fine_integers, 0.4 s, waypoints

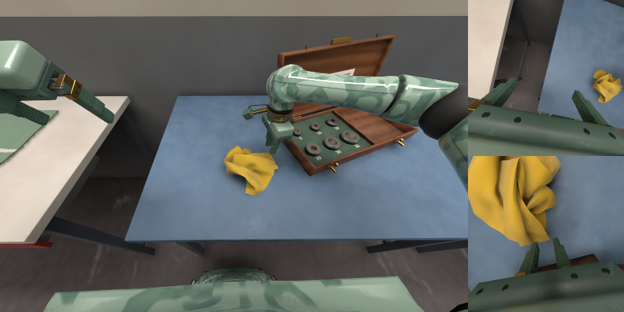R 508 -139 44, -5 -1 -100, 98 20 -5, 28. L 409 280 262, 34 0 -94, 0 -100 0, 110. Base. Camera 171 -2 443, 60 -2 -80, -4 -100 0
50789,-13934,4412,-19722,-24050,682,2826,40864,28048,26186,30904,-5,5393,11000,0,0,0

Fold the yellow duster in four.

50591,-13812,982,-19674,-23993,768,2826,40841,28030,26207,30902,-8,5402,11000,4,15,2
